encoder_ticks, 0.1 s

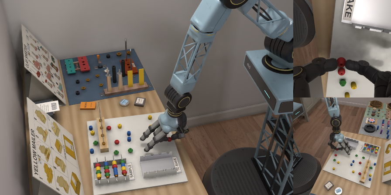R joints -25 44 -10 126 -6 10 15, 561 107 40, 6 -13 -99, 99 15 4, 14, tips 0 -21 158, 30 112 167, 0 16 160, -30 112 167. Torso joints 585. Camera 841 1237 1228, -12 -76 -63, -99 16 0
1759,2547,1931,3477,1984,2162,2221,14,0,-21,158,30,112,167,0,16,160,-30,112,167,585

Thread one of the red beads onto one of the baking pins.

1761,2498,1922,3461,2011,2236,2248,0,0,-17,156,30,104,172,0,10,157,-30,104,172,585
